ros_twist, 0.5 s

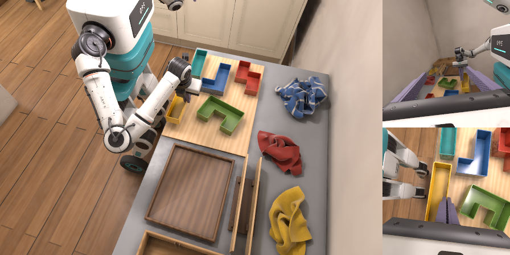R 356 -146 77, 1 27 -96, 100 -5 0, 3. L 371 192 334, 25 -96 -10, -97 -24 -7, 128. Base. Camera 539 -786 935, -13 50 -85, 97 25 0

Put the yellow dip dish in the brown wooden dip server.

right_twist: {linear: {x: 0.033, y: -0.055, z: 0.063}, angular: {x: 0.00, y: -0.01, z: -0.66}}
right_gripper: {position: 0.000}
left_twist: {linear: {x: 0.000, y: 0.000, z: 0.000}, angular: {x: 0.00, y: 0.00, z: 0.00}}
left_gripper: {position: 0.128}
cmd_vel: {linear: {x: 0.000, y: 0.000}, angular: {z: 0.000}}
